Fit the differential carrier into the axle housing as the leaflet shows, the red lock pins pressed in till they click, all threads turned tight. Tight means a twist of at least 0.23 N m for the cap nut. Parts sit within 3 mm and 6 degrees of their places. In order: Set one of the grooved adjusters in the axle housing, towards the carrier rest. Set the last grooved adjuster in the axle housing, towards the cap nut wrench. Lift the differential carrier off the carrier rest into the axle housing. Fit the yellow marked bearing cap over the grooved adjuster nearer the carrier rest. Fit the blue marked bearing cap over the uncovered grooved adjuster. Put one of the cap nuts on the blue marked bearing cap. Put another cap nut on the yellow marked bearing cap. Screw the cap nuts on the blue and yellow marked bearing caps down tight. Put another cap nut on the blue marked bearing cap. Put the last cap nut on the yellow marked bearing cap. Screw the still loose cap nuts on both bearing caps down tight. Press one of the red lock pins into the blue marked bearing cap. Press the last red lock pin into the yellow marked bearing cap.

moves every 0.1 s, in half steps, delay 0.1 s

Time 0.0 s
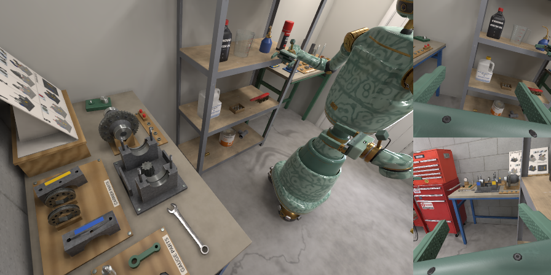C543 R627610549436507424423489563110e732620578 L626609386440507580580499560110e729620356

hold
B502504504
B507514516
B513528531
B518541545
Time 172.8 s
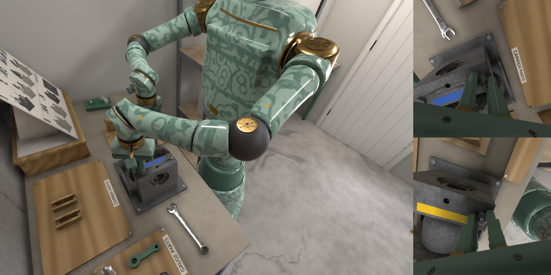C543 R456634392500600500558500581016e435578461 L457633341500600500403500523016e525568317

R500498498500620500500 L504502501502622500500
R500498498500620500500e496488499 L504502501502620500500e504508501
R500498498500622500500 L504502501500620500500
R500498498500620500500 L504502501500620500500
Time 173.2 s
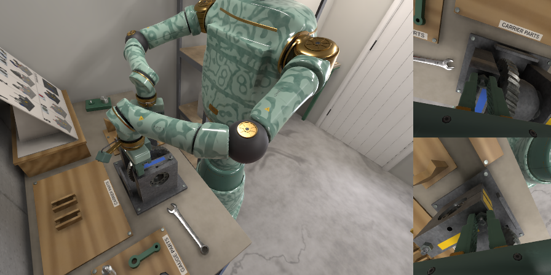C543 R456634392500600500600500507016e433575461 L457633341500600500455500589016e526571318

R500498498500620498500 L504502501502620500500
R500498498500620498500 L504502501502622500500
R500498498500620500500e496490499 L504502501502620500500
R500498498498622500500 L504502499500620500500
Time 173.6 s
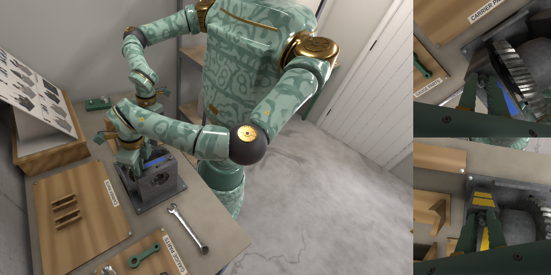C543 R456635392500600501570500429016e432572460 L457633341500600500540500592016e526574319

R500498498498600500500 L504502499500598500500
R500498498500554500500 L504502499500554500500
hold
hold
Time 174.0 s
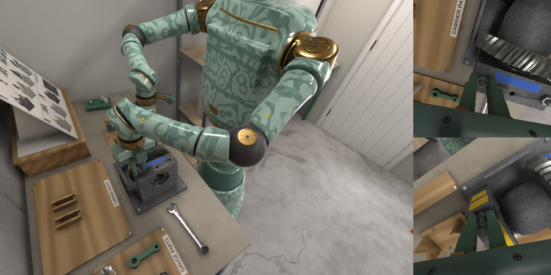C543 R456635392500600500531500405016e432571460 L457633341500600500576500565016e526575319

L502500500500500500500
hold
hold
hold
L502500500500500500500
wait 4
R500498498500498500511 L500500500500500500511
hold
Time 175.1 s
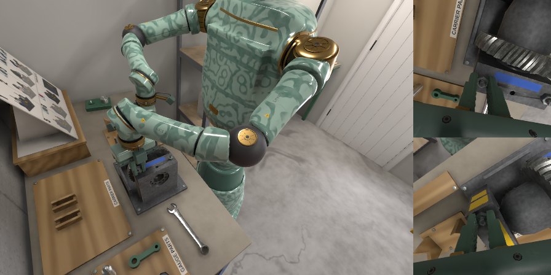C543 R456635392500600500531500405016e432571460 L457633341500600499577501564016e526575320

hold
hold
R502500500498474500500 L502498502500472500500
R502500500498428500500 L504500501500424500500
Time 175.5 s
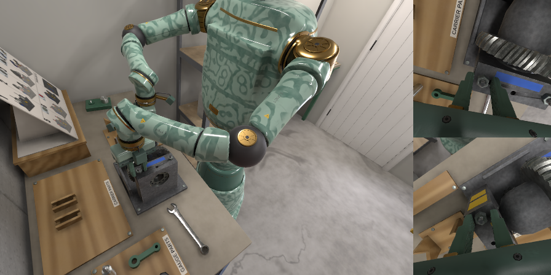C543 R456634392500600500531500405027e432571460 L457634341500600499577500564027e526575320

R502500502500394502500 L504500499500392500500
R502500502500380502500 L502500500500382500500
R502498500500378500500 L502498500500380500500
R500498500500380500500e506518501 L500498500500378500500
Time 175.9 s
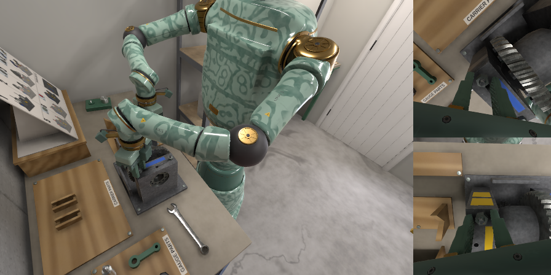C543 R456634392500600500589500454027e432573460 L457634341500600500510500600027e526573319

R500500500500380502500 L500498500500378498500
R500500500500380502500 L500500500500378498500
R500498500500380502500 L502500500500380500500
R502500502500380500500e508518502 L502498500500380500500
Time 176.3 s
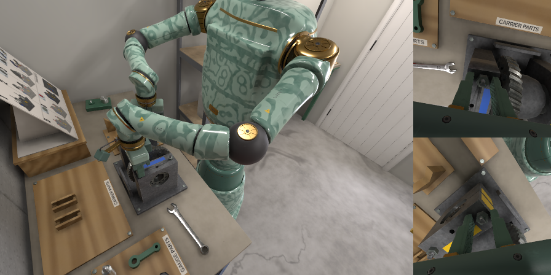C543 R456634392500600500596500528027e433576461 L457634341501600500438500578027e526571318

R502500502500378500500 L502498500500380500500
R500500500500380502500 L500498502500380498500
R500500500500380502500 L500498502500380498500
R502500500500380502500 L500498500500380500500
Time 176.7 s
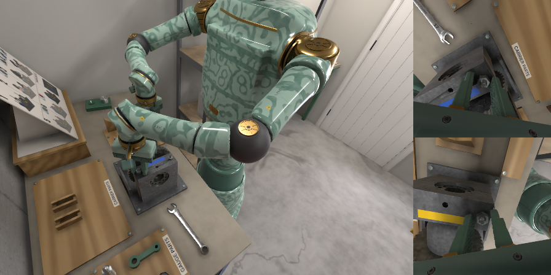C543 R456634392500600500531500595027e435579461 L457634341500600500400500492027e525568317

R502500500500380500500e509520504 L500500500500380500500e495478497
R500498500500378500500 L500498500500378498500
R500500502500378500500 L500498500500378498500
R500498500498380502500 L502498500500380500500
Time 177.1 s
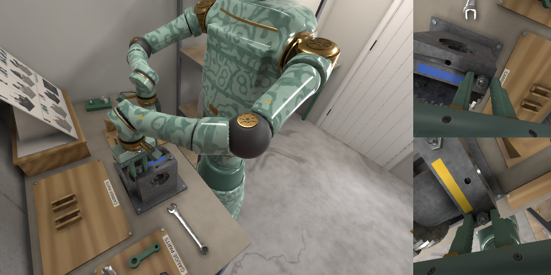C543 R456634392500600500446500584027e437583462 L457634341500600500443500418027e524563317

R502500500498380502500e509518504 L502498502500380500500
R502498500500380502500 L500498500500380498500
R502500500500380500500 L500500500500380498500
R500500500500380500500e512518500 L500500500500380500500
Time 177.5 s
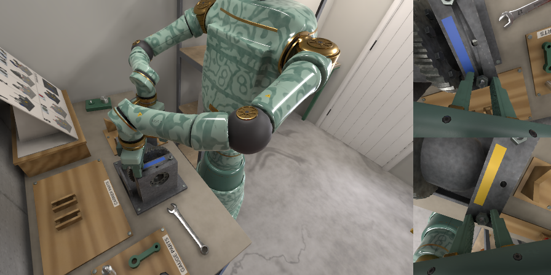C543 R456634392500600500401500513027e438586462 L457634341500600500526500403027e523560317

R500500502500380500500 L502500502500380500500
R500500502500380502500 L500498500500380500500
R500500500500406502500 L500498500500406500500
R500500500500452500500 L500498500500452500500
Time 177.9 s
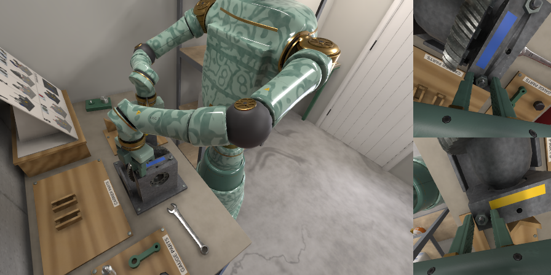C543 R456635392500600500425500434027e440589462 L457634341500600500590500456027e522556317

R500498500
hold
R502498500500500500500
R502498500500500500473 L502498502500500500473
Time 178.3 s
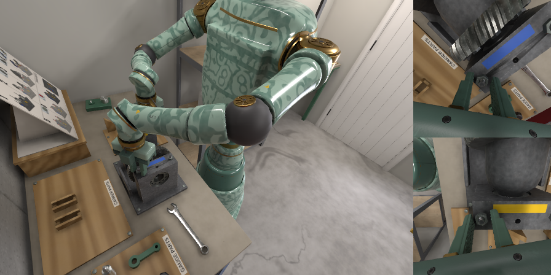C543 R456634392500600500433500425027e440589462 L457634341500600500594500467027e522556317

hold
R500500500
hold
R500500500500526500500e502504500 L502500500500526500500
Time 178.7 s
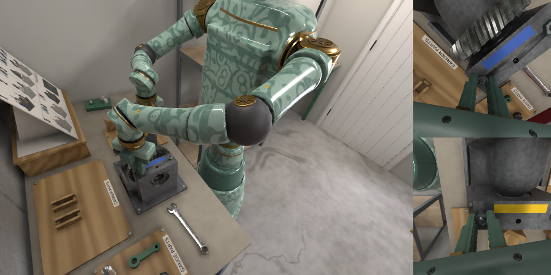C543 R456634392500600500433500425016e440589462 L457634341500600500594500467016e522556317

R500500500500572500500 L502500500500572500500
R500500500500608500500 L502500500500608500500
R500500500500620500500 L502500500500618500500
R500500500500620500500 L502500500500620500500
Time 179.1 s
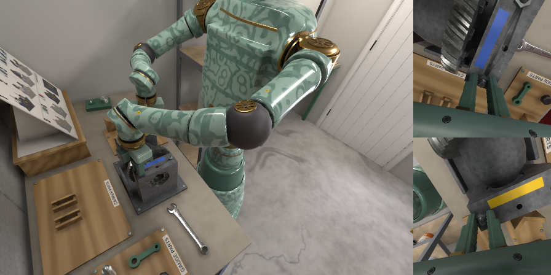C543 R456634392500600500402500482016e439587462 L457634341500600500555500416016e523559317

R500500500500620500500e494488499 L502500500500622500500
R500500500500620500500 L502500500500622500500
R500500500500622500500 L502500500500620500500
R500500500500620498500 L502500500500620500500e506512499
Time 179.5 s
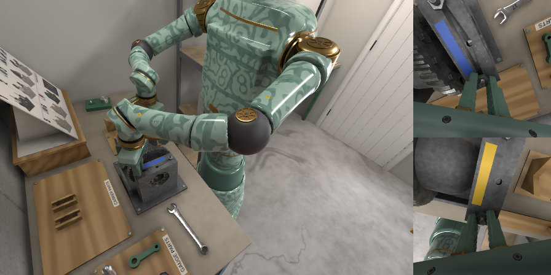C543 R456634392499600500416500555016e438584462 L457634341500600500481500402016e524562317

R500500500500620498500 L502500500500620500500
R500500500500620500500 L502500500502620500500
R500500500500620500500e495490497 L502500500502620500500
R500500498500622500500 L504500501500622500500
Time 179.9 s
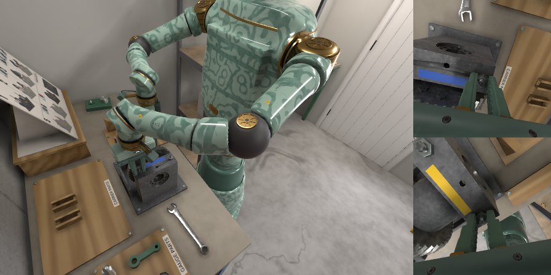C543 R456635392500600500499500600016e435580461 L457634341500600500408500461016e525566317

R500500498500622500500 L504500501500622500500
R500500498500620500500 L504500501500620500500
R500500498500620498500 L504500501502620500500
R500500498500622498500e496490499 L504502501502622500500
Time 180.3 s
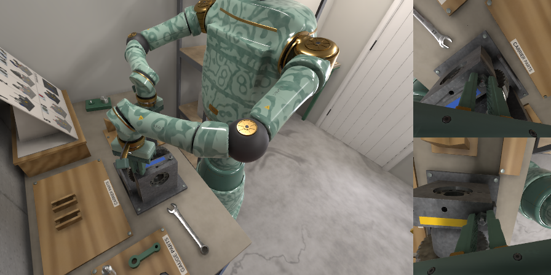C543 R456635392500600500568500573016e434578461 L457634341500600500406500535016e525569318

R500500498500620500500 L504502501502620500500
R500500498500620500500 L504502501502620500500
R500500498500620500500 L504502501502620500500
R500500498500620500500 L504502501502620500500e504508501
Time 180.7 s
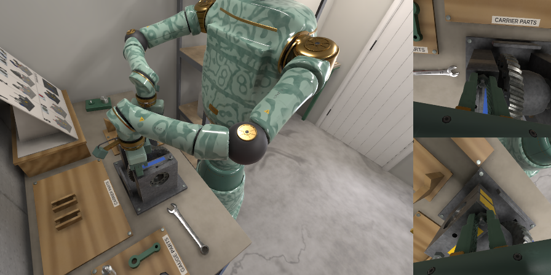C543 R456635392500600500599500484016e433574460 L457634341500600500478501597016e526573319

R500500498500620500500 L504502501502620500500
R500500498500620500500e498492500 L504502501502620500500
R500500498500622498500 L504502501502622500500
R500500498498596500500 L504502501502596500500
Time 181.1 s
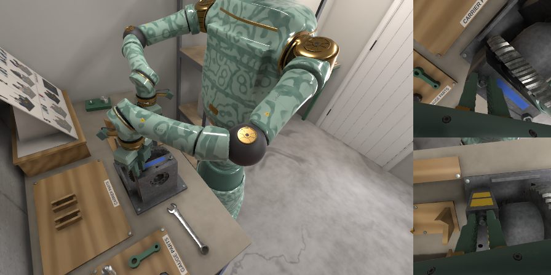C543 R456635392500600500551500414016e432572460 L457634341500600499560500580016e526575319

R500498498498548500500 L504502501500548500500
hold
hold
L502498500500500500500
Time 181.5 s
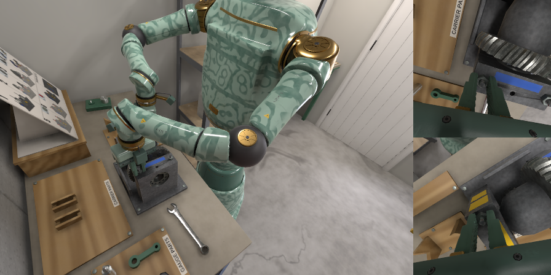C543 R456635392500600500531500405016e432571460 L457634341500600499576500565016e527575320

hold
hold
hold
L502498500500500500500
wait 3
R500498498500500500511 L502498500500500500511
hold
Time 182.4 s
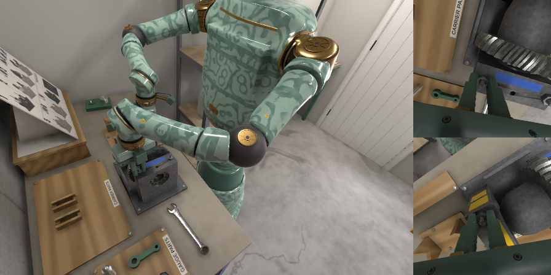C543 R456635392500600500531500405016e432571460 L457634341500600499577500564019e527575320

L500500500500498500500
R502500500498468500500 L500500500500466500500
R502500500498422500500 L502502500500420500500
R500500502500390500500 L504500501500390500500
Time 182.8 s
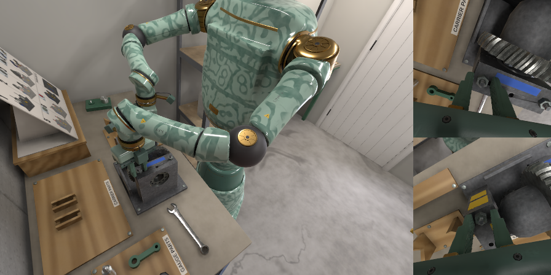C543 R456635392500600500554499416027e432571460 L457634341500600500557500582027e527575319

R502500500500380502500 L502500500500382500500
R502500500500380502500 L500498500500380498500
R500498500500380502500e506516501 L500498500500378498500
R500500502500380500500 L502498500500378500500
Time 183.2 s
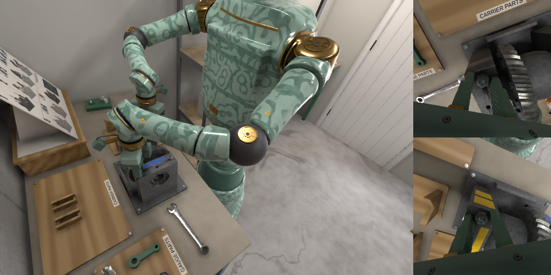C543 R456635392500600500599500486027e433574460 L457634341501600500475500597027e526573319

R500500502500378500500 L502498500498380500500
R500500500500378502500 L502500500500380500500
R502498500500380502500e508518502 L500500500500380500500
R502500500500380502500 L500498500500380500500
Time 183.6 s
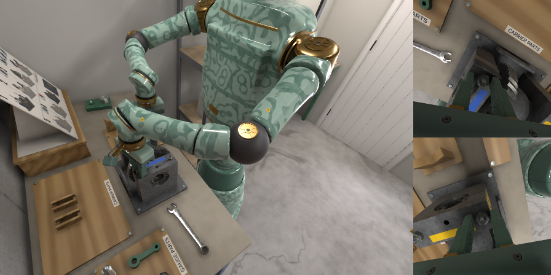C543 R456635392500600500574500567027e434577461 L458634341500600500410500543027e526570318

R502500500500380500500 L500498502500380498500
R500500500500380500500 L502500502500380498500
R500498500500380500500 L500498500500378500500
R500500502500380502500e509520504 L500498500500380500500e495478495
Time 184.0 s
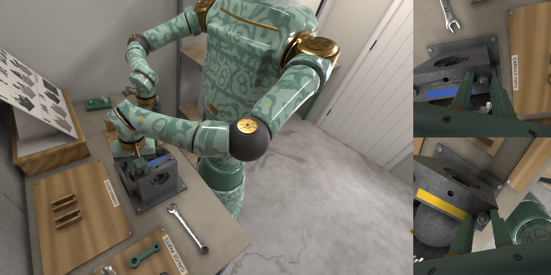C543 R456635392500600500496500600027e435580461 L457634341500600500409500458027e525567317

R502498500500380502500 L500498500500380498500
R502500500500378502500 L500498500500380498500
R500498500498380500500 L500498500500380500500
R500500500500380500500 L502500500500378500500
